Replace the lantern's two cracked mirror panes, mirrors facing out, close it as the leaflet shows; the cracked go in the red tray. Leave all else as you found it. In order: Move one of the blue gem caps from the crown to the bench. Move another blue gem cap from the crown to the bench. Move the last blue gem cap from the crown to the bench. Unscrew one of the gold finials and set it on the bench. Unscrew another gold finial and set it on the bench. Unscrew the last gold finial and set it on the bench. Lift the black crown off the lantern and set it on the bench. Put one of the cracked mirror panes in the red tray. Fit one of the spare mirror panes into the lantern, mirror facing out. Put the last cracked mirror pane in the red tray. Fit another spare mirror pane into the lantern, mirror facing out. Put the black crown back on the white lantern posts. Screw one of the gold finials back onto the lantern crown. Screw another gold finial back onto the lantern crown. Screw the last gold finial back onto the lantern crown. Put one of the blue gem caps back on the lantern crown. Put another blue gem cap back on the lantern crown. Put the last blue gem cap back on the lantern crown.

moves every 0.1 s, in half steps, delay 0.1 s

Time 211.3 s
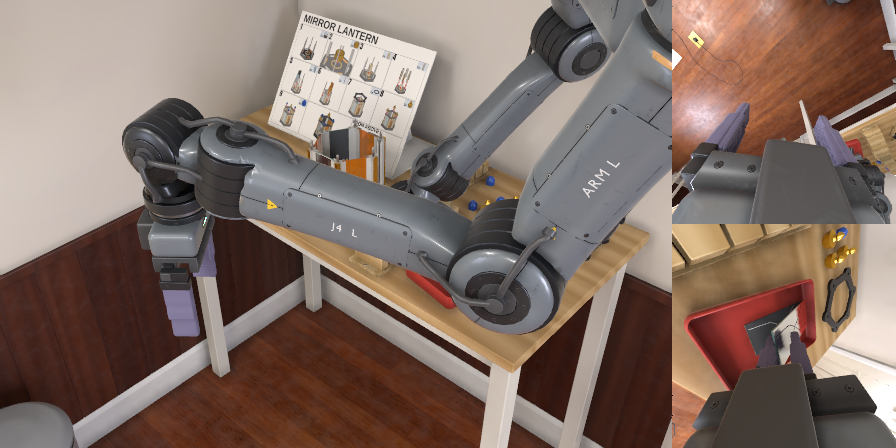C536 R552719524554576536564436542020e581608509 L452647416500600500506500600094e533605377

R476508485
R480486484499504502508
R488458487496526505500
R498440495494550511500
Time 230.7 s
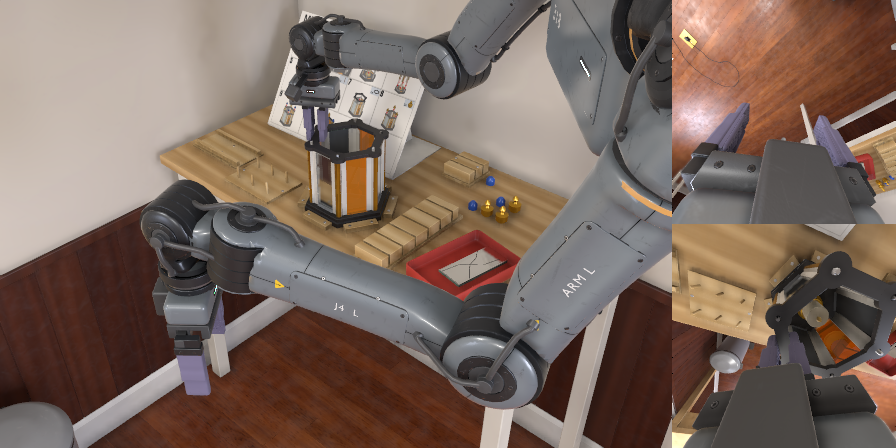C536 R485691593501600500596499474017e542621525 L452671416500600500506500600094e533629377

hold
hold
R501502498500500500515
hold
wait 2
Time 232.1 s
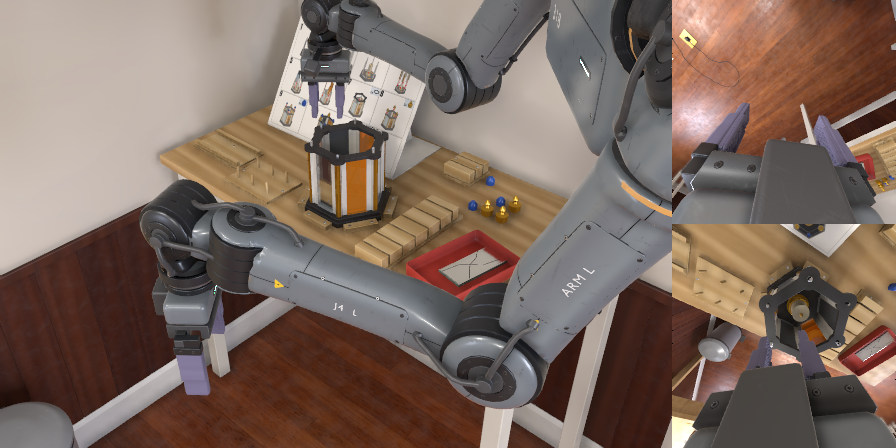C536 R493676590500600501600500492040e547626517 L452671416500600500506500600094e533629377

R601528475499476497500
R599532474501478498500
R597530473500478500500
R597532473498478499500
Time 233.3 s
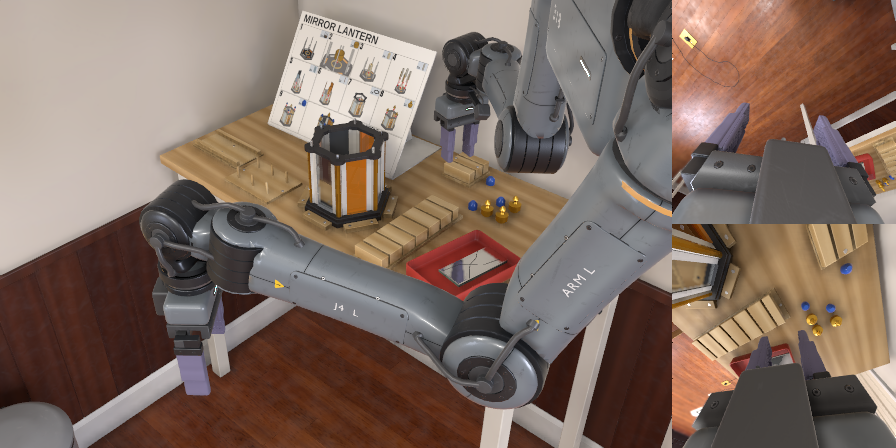C536 R559694573499600500589500545040e567636487 L452671416500600500506500600094e533629377

R587552478501476498500e557498491
R568570482498474499500
R547582487500474500500
R528574493500480500500
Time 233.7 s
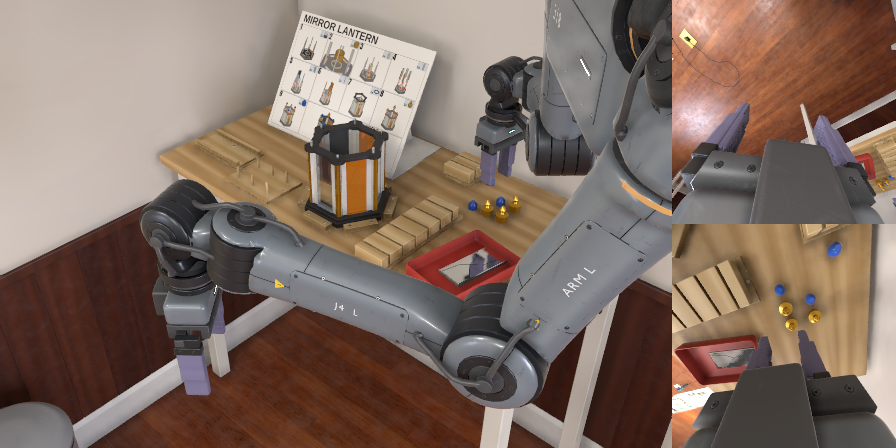C536 R577706568500600500579500562040e579635485 L452671416500600500506500600094e533629377

R512556496500486500500
R500528500
R500508500
hold
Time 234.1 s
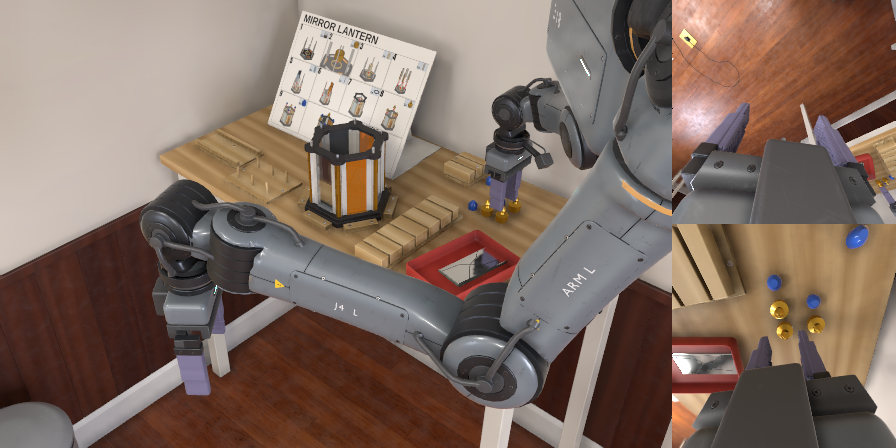C536 R581719567500600500571500570040e591633488 L452671416500600500506500600094e533629377

hold
R500512500
R500526500
R502534501
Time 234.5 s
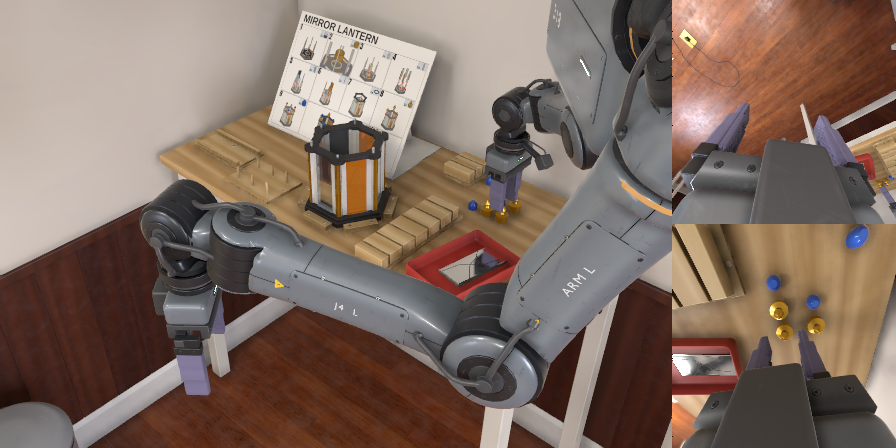C536 R581720567500600500571500570040e592633488 L452671416500600500506500600094e533629377

R499536502
R499534502
R502528501500500500460
R502516501
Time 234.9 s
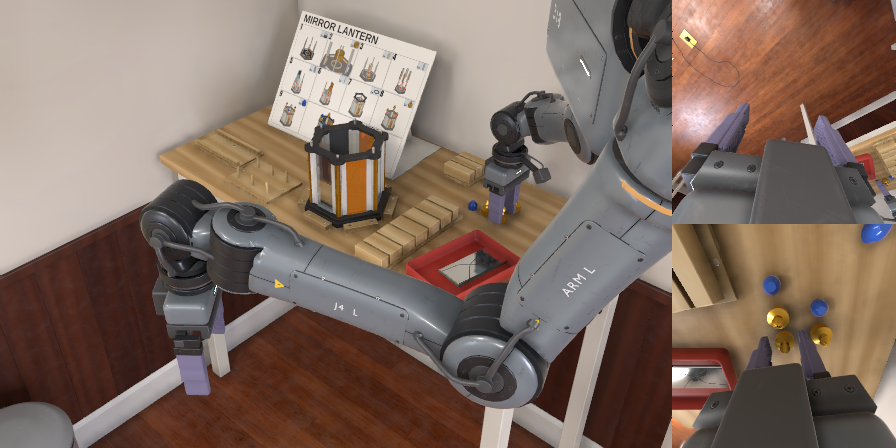C536 R581728568500600500571500570040e594632491 L452671416500600500506500600094e533629377

R500504500
hold
hold
hold
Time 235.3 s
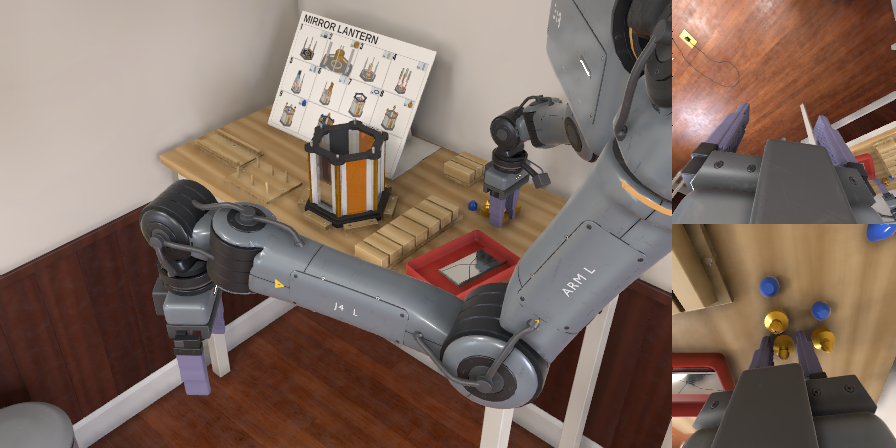C536 R581730568500600500571500570027e594632492 L452671416500600500506500600094e533629377

R500496500500498500500
R497476501500494500500
R496452501500490500500
R488424504500482500500
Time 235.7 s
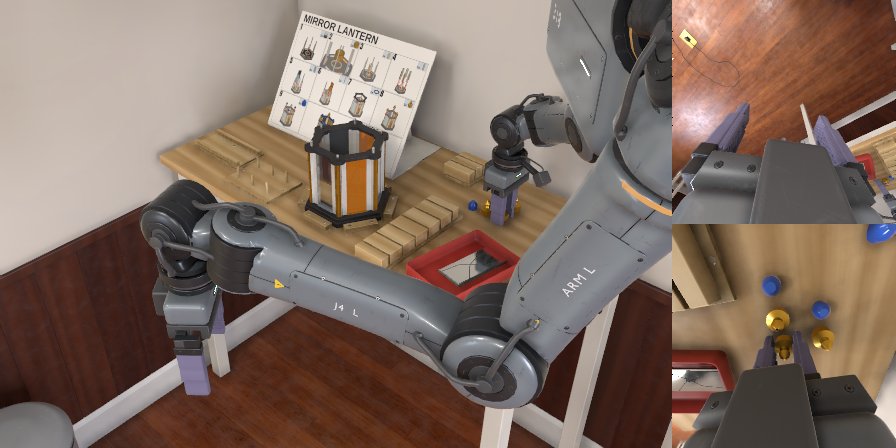C536 R581727568500600500570500572026e594632491 L452671416500600500506500600094e533629377

R479406505500474500500
R464404506500468500500
R448410509503462499500
R433420514506456496500
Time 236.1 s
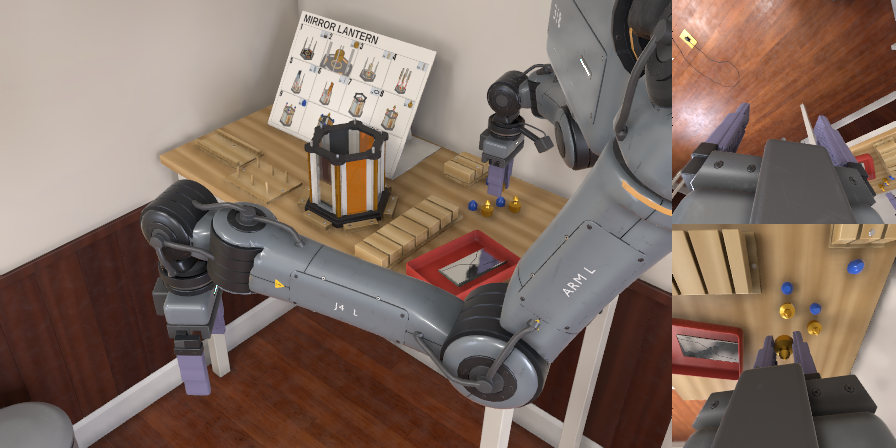C536 R576708568500600501555499583026e587634488 L452671416500600500506500600094e533629377

R422432516510450495500e439506499
R410446521512448496500e464502500
R400458519513450498500e487500508
R399466521513454500500e499500515
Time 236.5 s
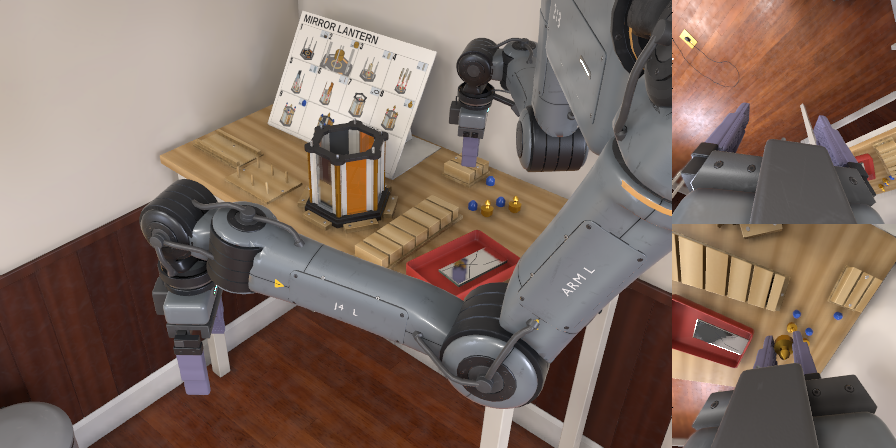C536 R559693572501600508522491597026e574636488 L452671416500600500506500600094e533629377

R397470520512456502500e501498526
R395472520511456504500
R395472520511456504500
R393472519511456504500
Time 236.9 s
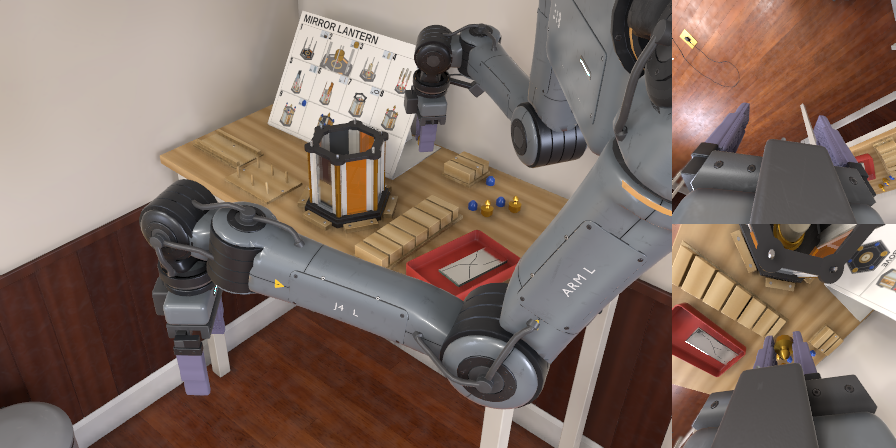C536 R536686576496598518488482598026e574635494 L452671416500600500506500600094e533629377

R394472517509458505500
R397474516499466502500
R397472514489474494500e382484534
R395472513483478489500e370472536
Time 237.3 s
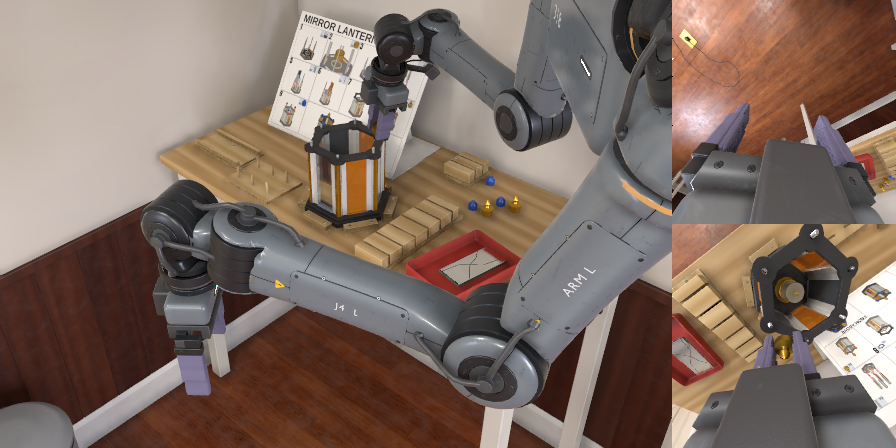C536 R513680580488597520459477588026e567634505 L452672416500600500506500600094e533629377

R399474510481482487500e392460552
R404482512482482485500
R411494511484488486500
R440518506490514492500
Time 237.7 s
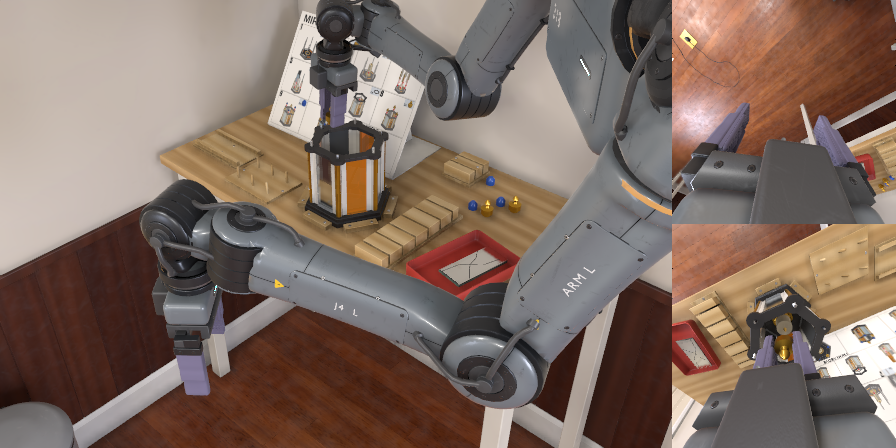C536 R491675582496600505444494583026e543625516 L452671416500600500506500600094e533629377

R473538503496538499500
R496536501500530500500
R500516500
hold
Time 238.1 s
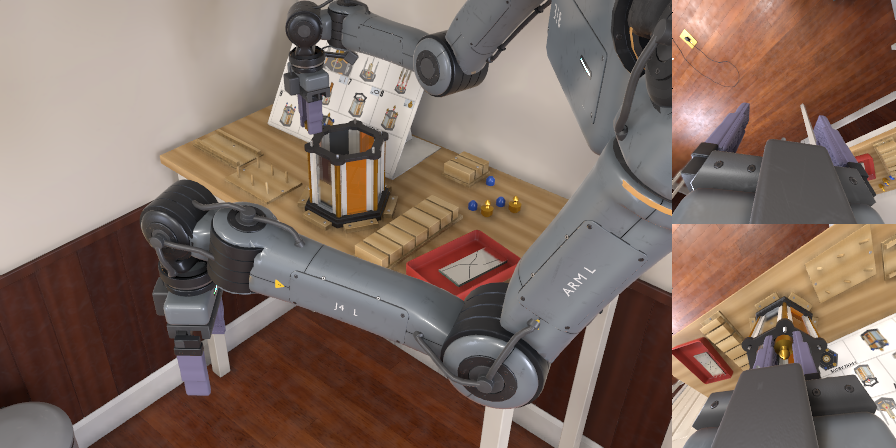C536 R482681583501600500458500591026e541620525 L452671416500600500506500600094e533629377

hold
hold
hold
R500516500
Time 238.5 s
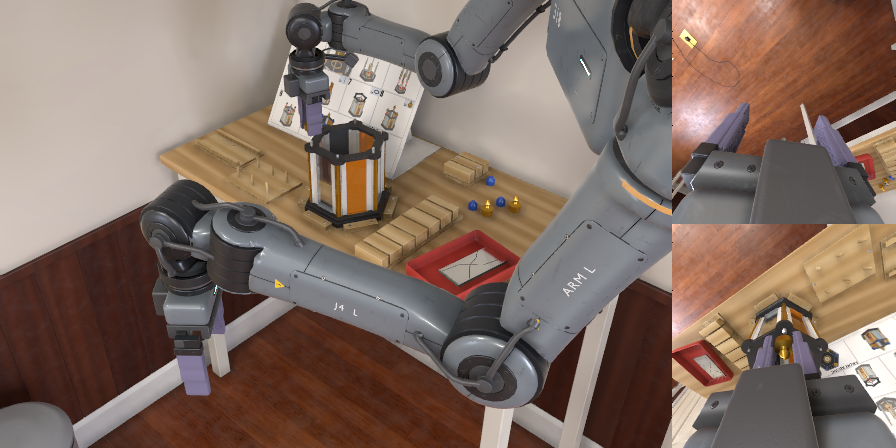C536 R482681583500600500458500591026e542621524 L452671416500600500506500600094e533629377

R500532500
R502532501
R501522503
R500512500
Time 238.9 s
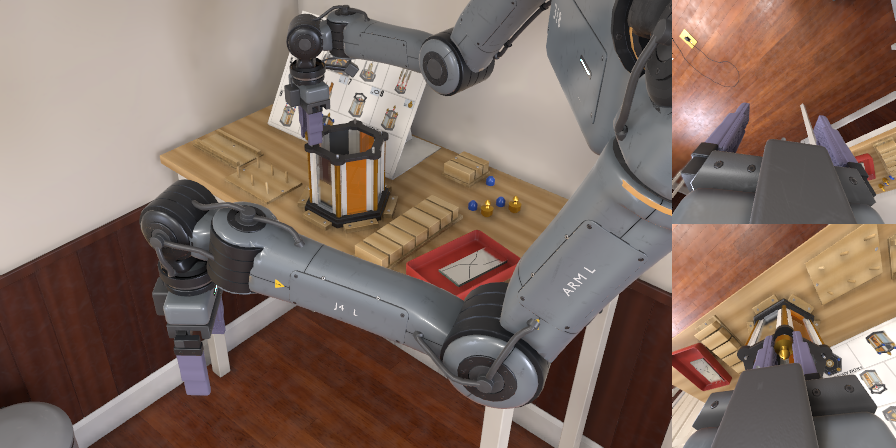C536 R482687584500600500459500591026e544620526 L452671416500600500506500600094e533629377

hold
R500500500
hold
R500500500
R500504500
R500510500500508500500
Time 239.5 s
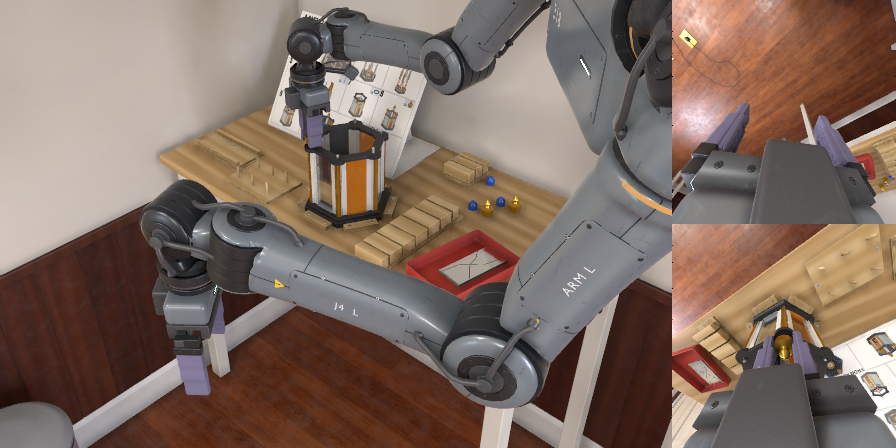C536 R482688584500600500458500591026e544620527 L452671416500600500506500600094e533629377

R500508500500550500500
R500506500500594500500
R500506500500614500500
R500506500500618500500
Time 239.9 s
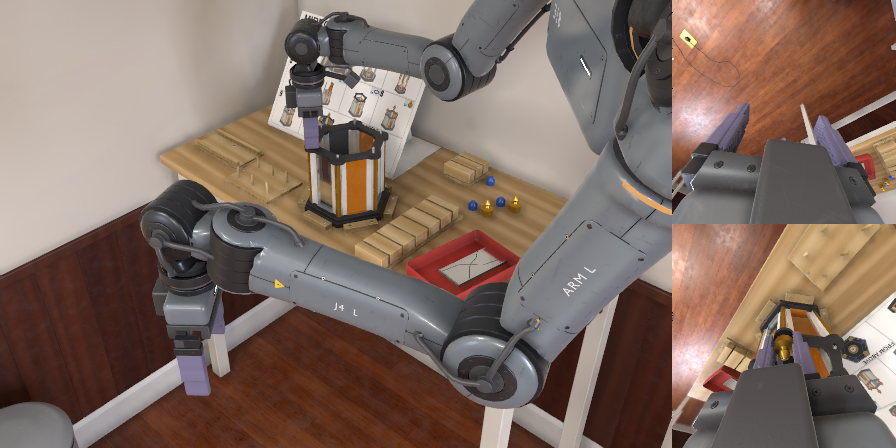C536 R482689584500600500505500600026e544622524 L452671416500600500506500600094e533629377

R500506500502618501500
R500506500502618501500
R500506500499618502500
R500506500499618502500
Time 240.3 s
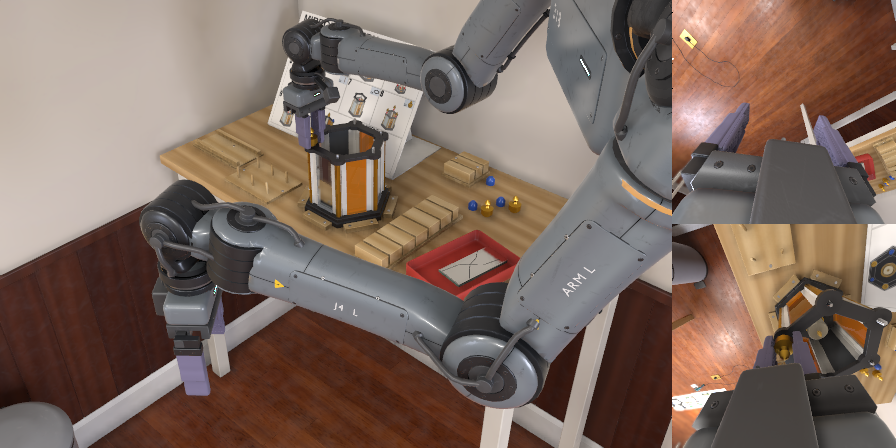C536 R482689584500600500581500559026e544624519 L452671416500600500506500600094e533629377

R500506500502618501500
R500506500500620500500
R500506500500620500500
R500506500500618500500
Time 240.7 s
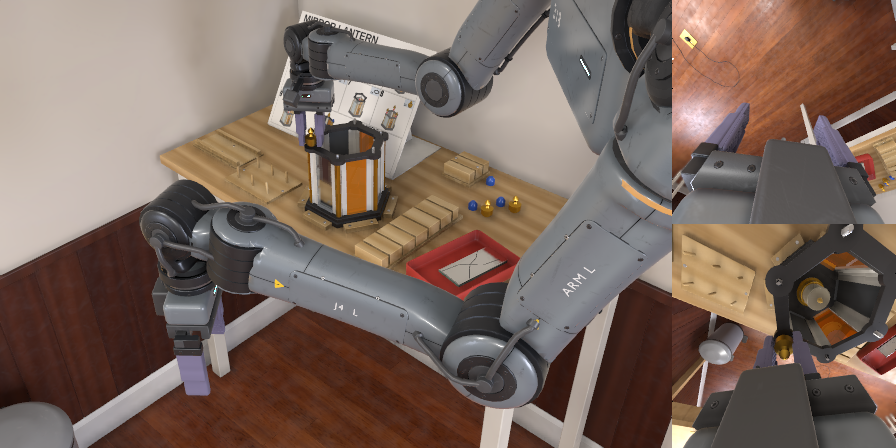C536 R482689583500600500596500473026e542624516 L452671416500600500506500600094e533629377

R500506500500616500500
R500506500502618501500
R500506500502618501500
R500506500500618500500e470486500
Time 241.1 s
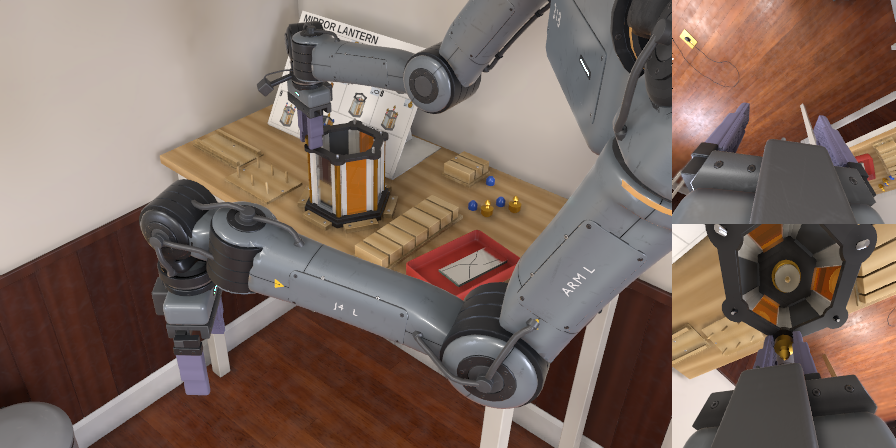C536 R482689584500600500539500408026e537623516 L452671416500600500506500600094e533629377

R500504500500618500500
R502504501502618501500
R500504500502618501500
R500504500500610500500
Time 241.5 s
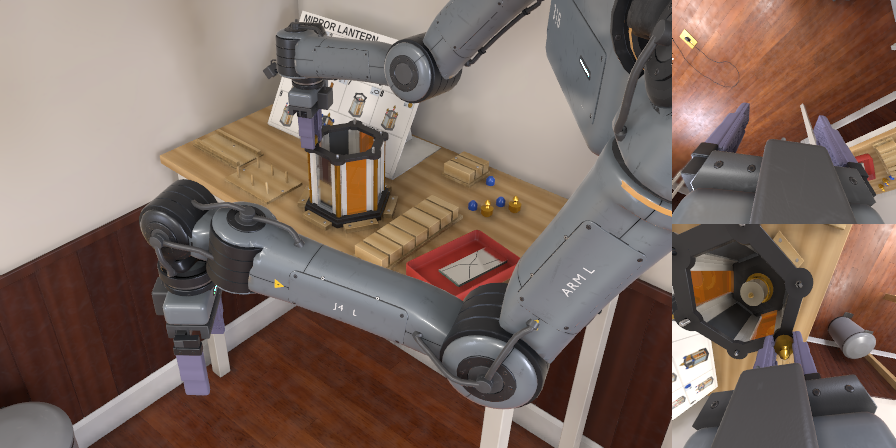C536 R482689584500600500453500412026e530619516 L452671416500600500506500600094e533629377

R501504498500568500500
R501504498500524500500
R501504498500506500500
hold
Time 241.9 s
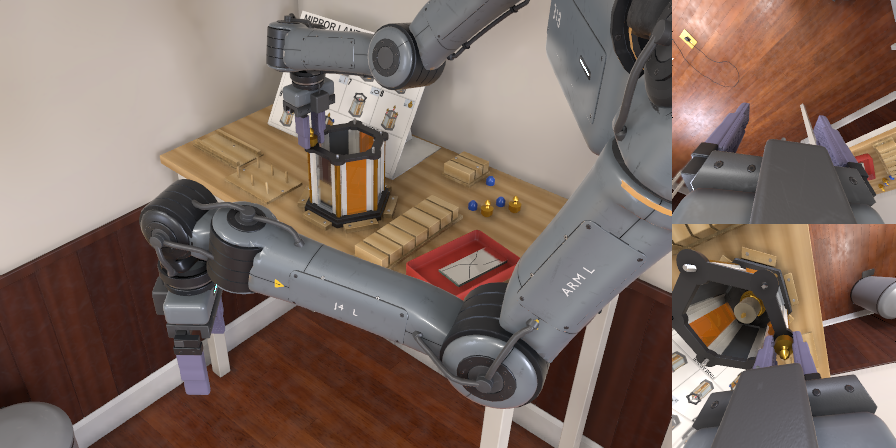C536 R482689584500600500421500438026e523614517 L452671416500600500506500600094e533629377

R500504500500500500511
hold
hold
hold
hold
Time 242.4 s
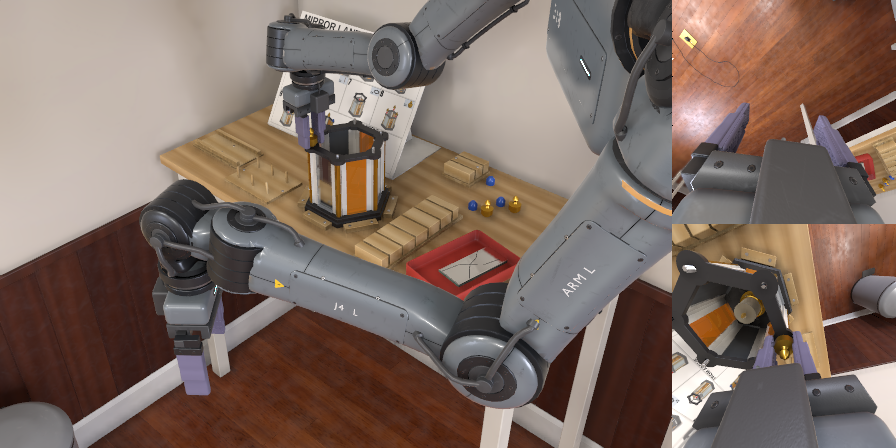C536 R482689584500600500421500439030e523614517 L452671416500600500506500600094e533629377

R501502498
R500500500500492500500
R500500500500450500500
R499500502500406500500e541528498
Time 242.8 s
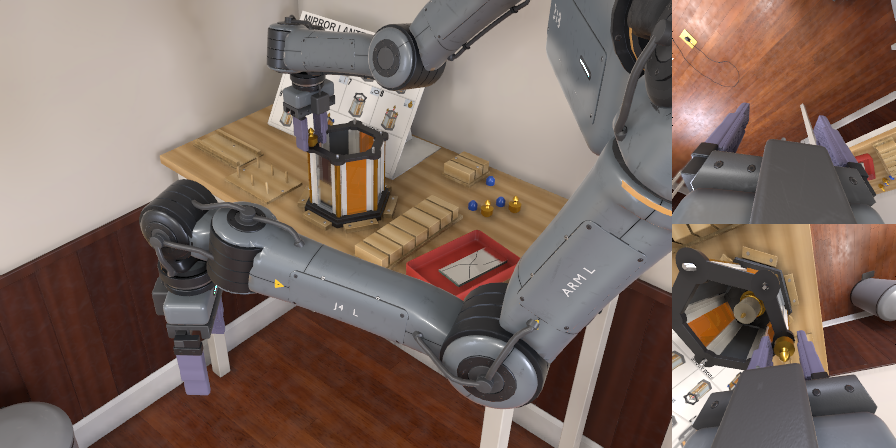C536 R482689583500600500426500433037e523614517 L452671416500600500506500600094e533629377

R502500501500388500500
R503500499500384500500
R498500499499384502500
R498500499499384502500
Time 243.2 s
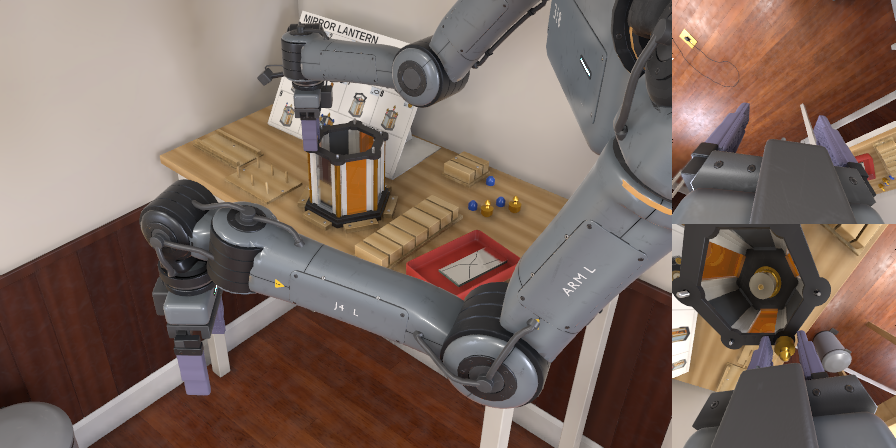C536 R482689584501600500503500400037e532620516 L452671416500600500506500600094e533629377

R500500500500384500500
R500500500500384500500
R500500500497384501500
R500500500497386501500
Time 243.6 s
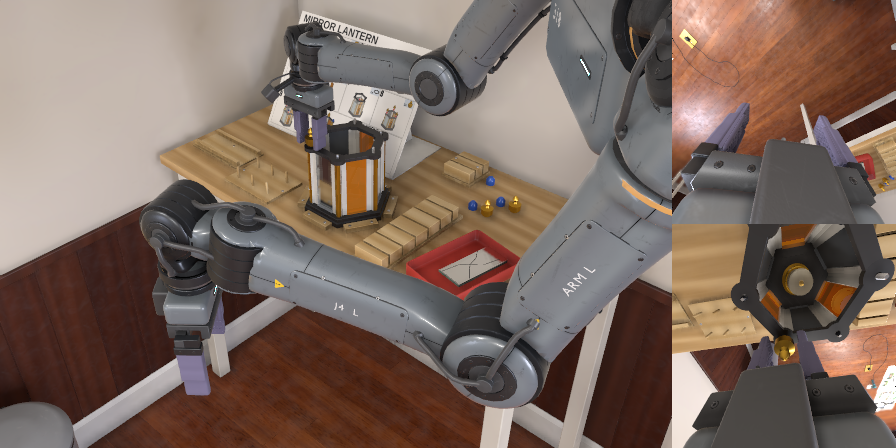C536 R482689583500600500580500440037e539624516 L452671416500600500506500600094e533629377

R502500501500386500500
R500500500500384500500
R500500500500384500500
R500498500499384502500
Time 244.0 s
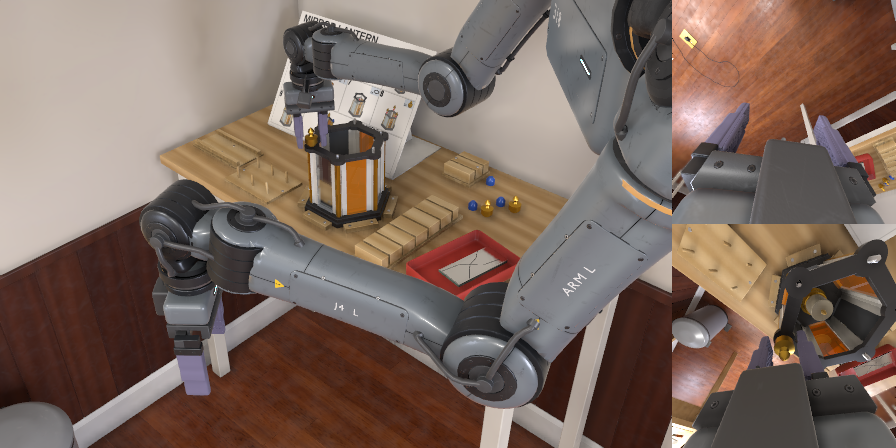C536 R482689583501600500597499525037e543625517 L452671416500600500506500600094e533629377

R500498500499384502500
R499500502500384500500
R500500500500386500500
R500500500498386499500
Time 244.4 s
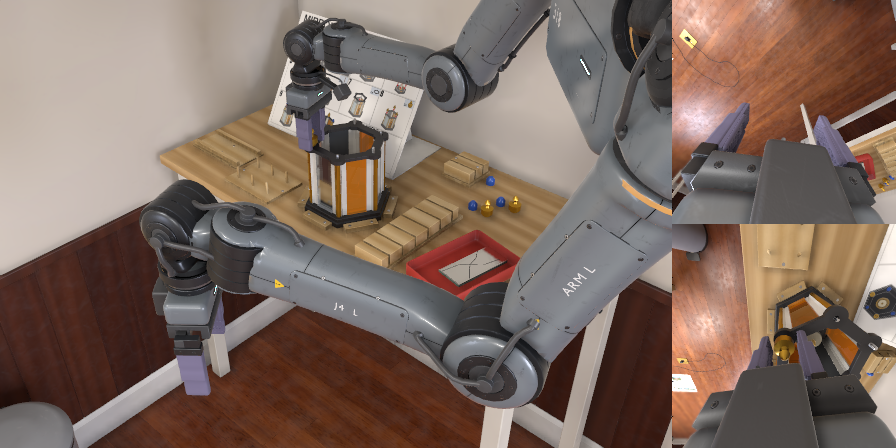C536 R482689584500600501541499591037e544624519 L452671416500600500506500600094e533629377

R500500500498384499500
R498498499500392500463
R500498500500434500500e501486526
hold
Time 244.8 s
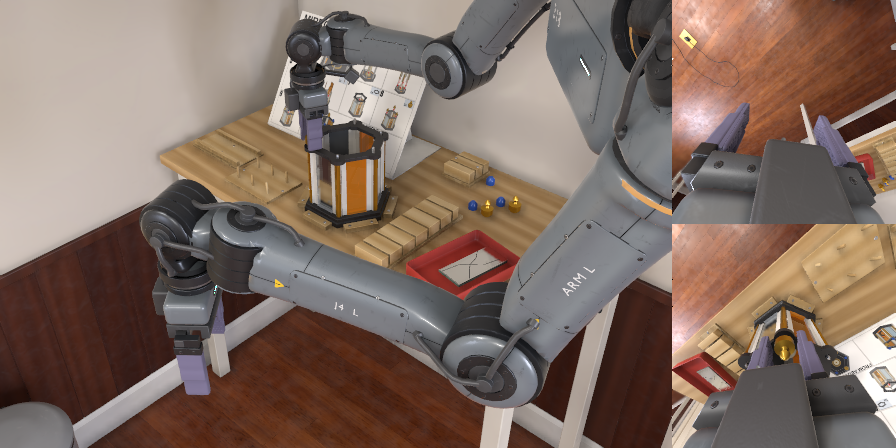C536 R482689583500600501462499592037e545621525 L452671416500600500506500600094e533629377

hold
hold
R500502500500500500500
R500502500500508500500
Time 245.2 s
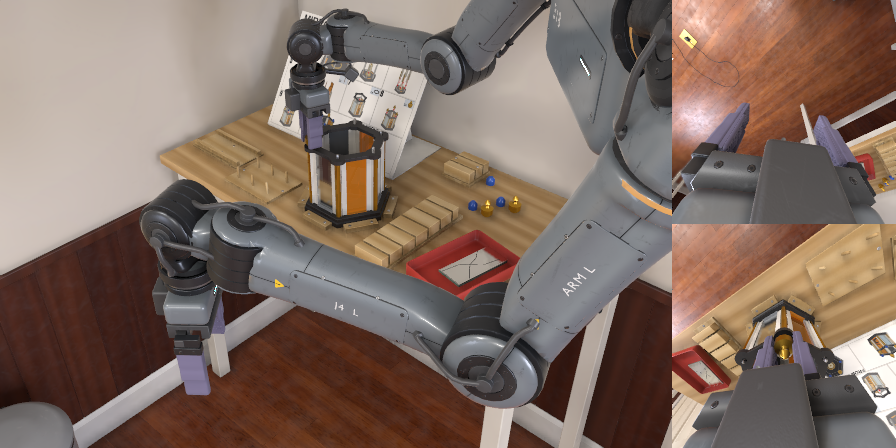C536 R482689584500600500459500591026e545620527 L452671416500600500506500600094e533629377

R500502500500550500500
R500502500500594500500
R500502500500614500500
R500502500500618500500
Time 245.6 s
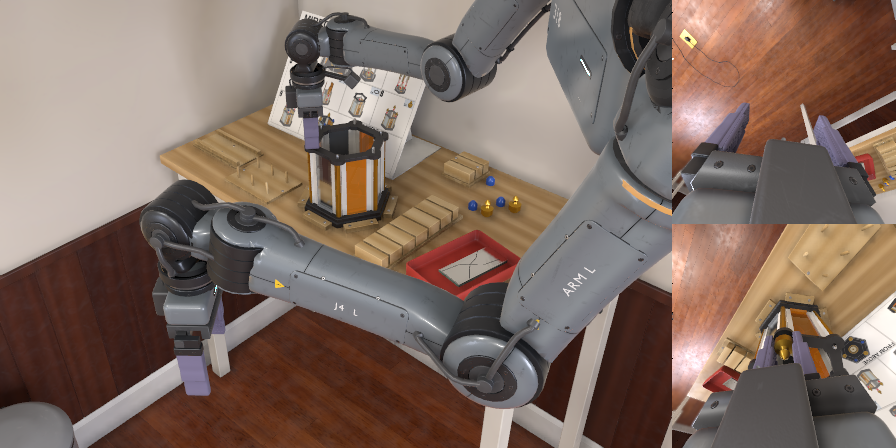C536 R482689584500600500505500600026e544622524 L452671416500600500506500600094e533629377

R500502500500620500500
R500502500502620501500
R500502500502618501500
R500502500500618500500
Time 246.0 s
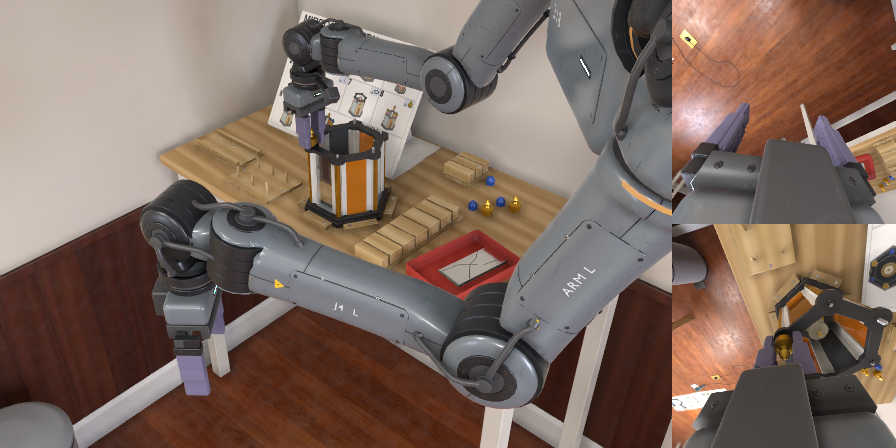C536 R482689583500600500581500559026e544624519 L452671416500600500506500600094e533629377

R500502500500620500500
R500502500502620501500
R500502500502618501500
R500502500500618500500
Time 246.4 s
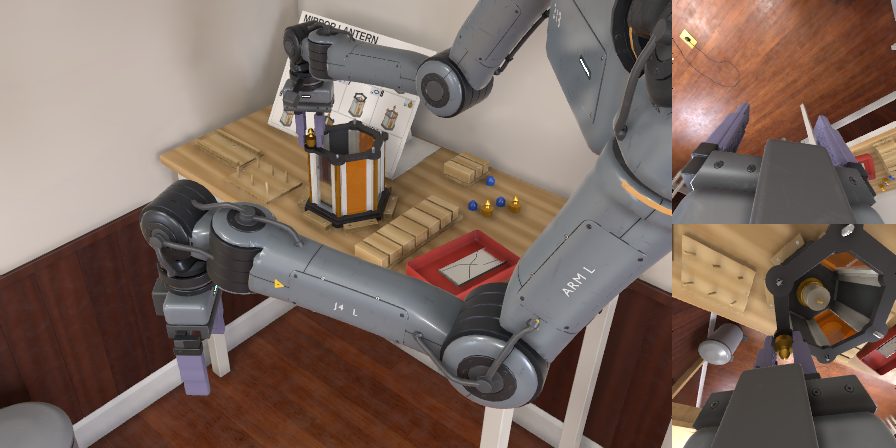C536 R482689583500600500596500473026e542625516 L452671416500600500506500600094e533629377

R500502500499618502500
R502502501499618502500
R502502501500618500500
R502502501500618500500e472486501
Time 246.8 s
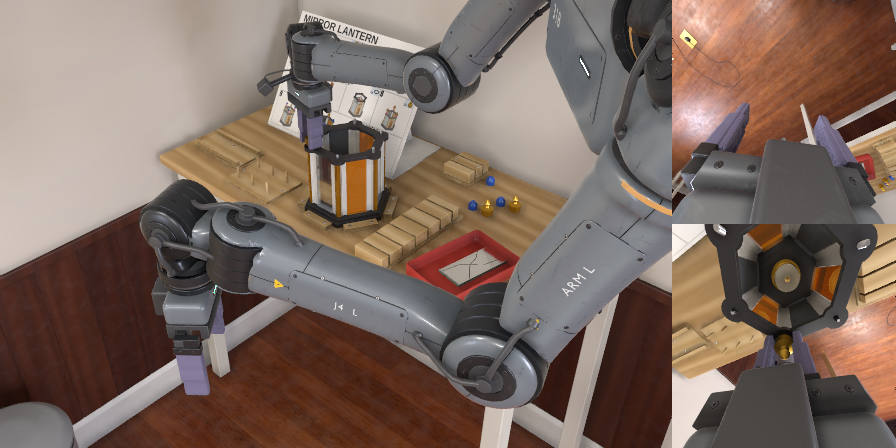C536 R482689583500600500540500408026e537623516 L452671416500600500506500600094e533629377

R502502501500618500500
R502502501500618500500
R502502501500618500500
R502502501500608500511
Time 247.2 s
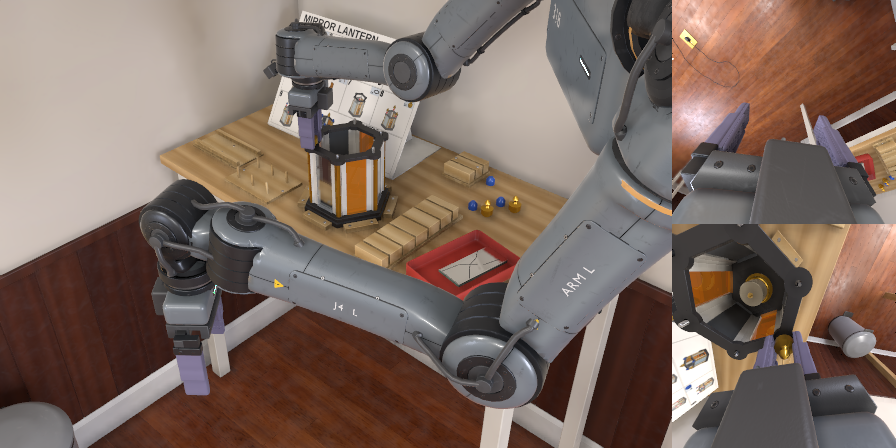C536 R482689584500600500452500412026e529618516 L452671416500600500506500600094e533629377

R503502499500566500500
hold
hold
R503502499500500500500
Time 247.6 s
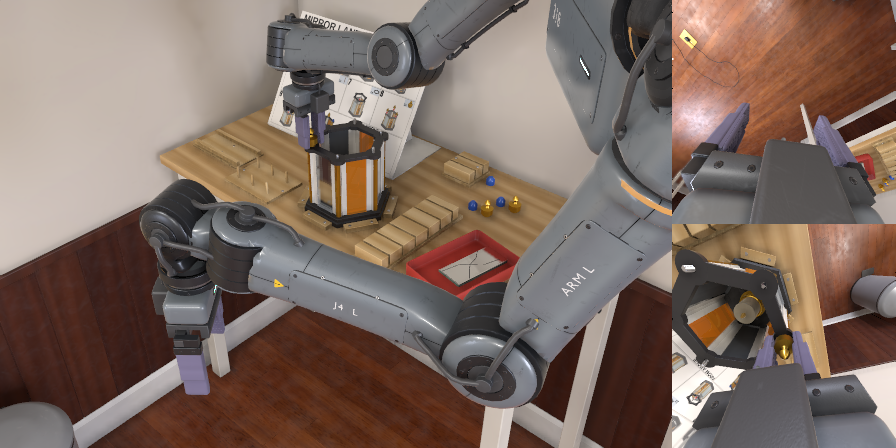C536 R482689584500600500421500439032e523614517 L452671416500600500506500600094e533629377

hold
R497498501500492500500
R497498501500450500500e523518500
R500500500500406500500
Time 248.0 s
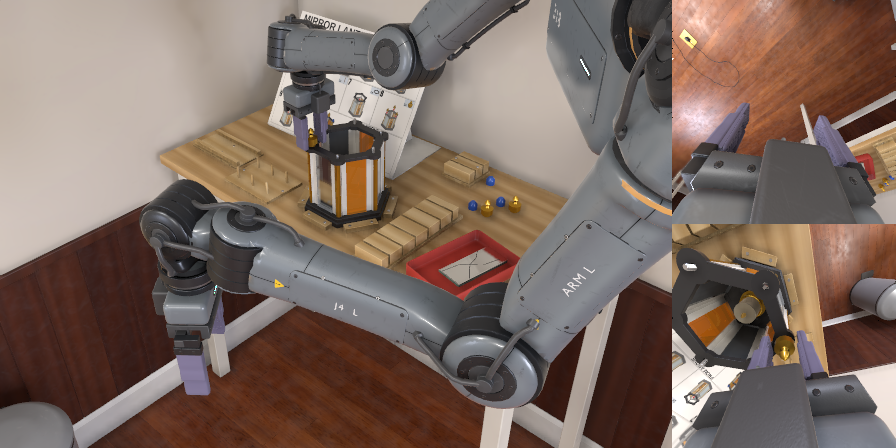C536 R482689584500600500426500433037e523614516 L452671416500600500506500600094e533629377

R503502499500386500500
R500500500500382500500
R500500500500384500500
R500500500499384502500
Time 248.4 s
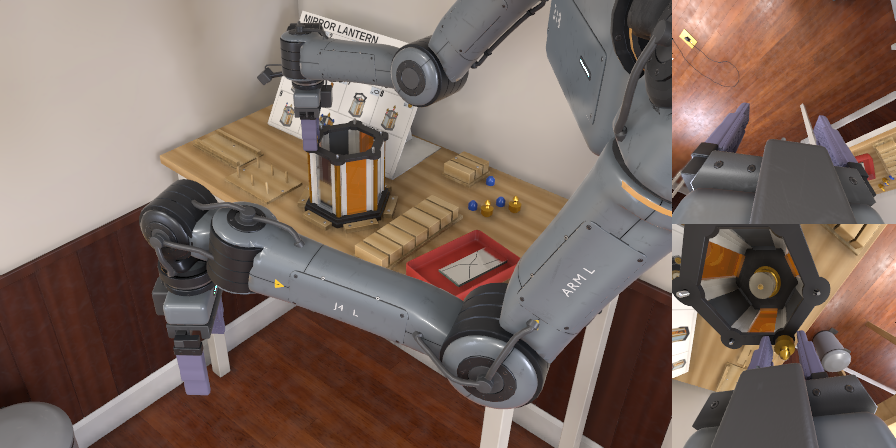C536 R482689584501600500503500400037e532620516 L452671416500600500506500600094e533629377

R500500500499384502500
R500500500500384500500
R501500498500384500500
R500500500499386502500
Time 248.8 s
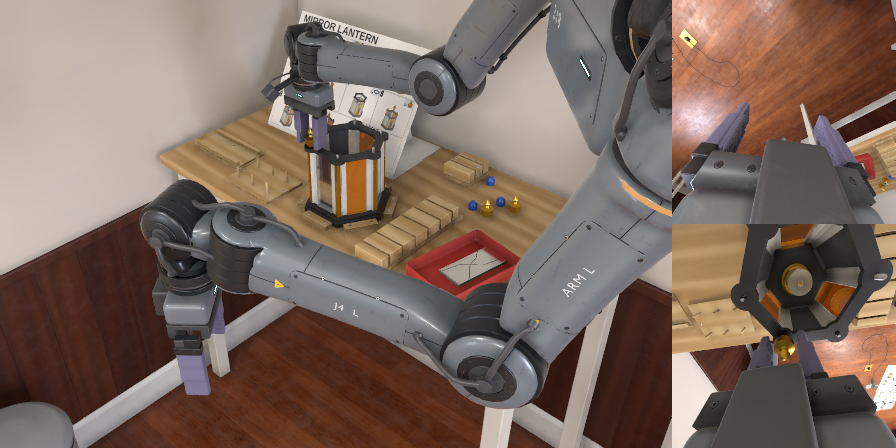C536 R482689583501600500580500440037e539624516 L452671416500600500506500600094e533629377

R500502500497386501500
R500500500500384500500
R500500500500384500500
R500500500500384500500
